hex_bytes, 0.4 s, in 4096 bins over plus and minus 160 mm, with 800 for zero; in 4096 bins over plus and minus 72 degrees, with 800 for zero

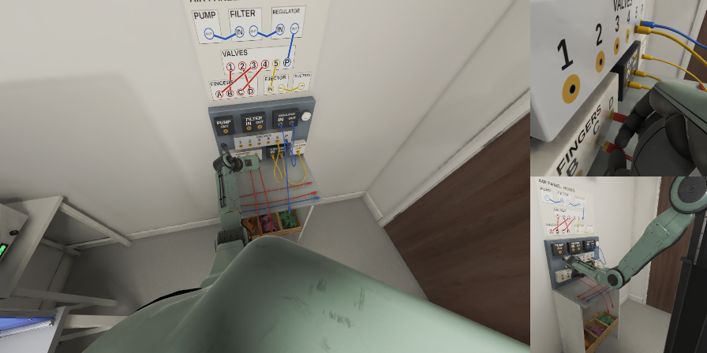R -88 761 683, -13 84 53, 97 0 23, 0, tips 24 42 129, 25 66 132, 8 55 76, -13 52 67. Base. Head -65 52. Camera 1625, 0 79 62, 100 0 0

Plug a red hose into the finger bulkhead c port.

84F7FF7BA800800800FFF8038227F780B7DE7F0800800800800800800800800800800800
